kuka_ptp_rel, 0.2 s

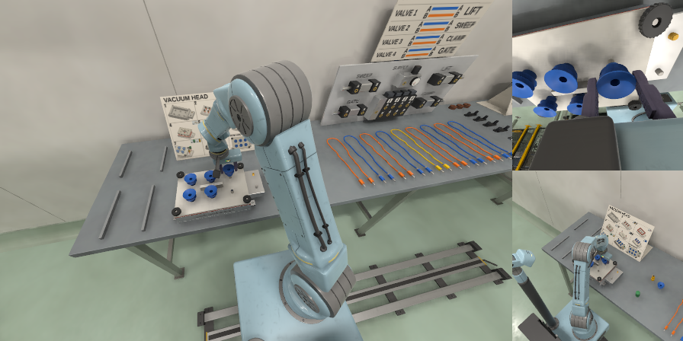R joints -29 26 -5 108 -11 54 5, 488 202 112, 0 0 -100, 4 -100 0, 45. Torso joints 499. Base. Camera 16 168 624, 65 -14 -75, -21 -98 0

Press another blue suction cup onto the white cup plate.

PTP_REL {A1 -0.01, A2 0.53, A3 0.01, A4 0.47, A5 0.45, A6 -1.16, A7 0.48}
GRIP(35.6)
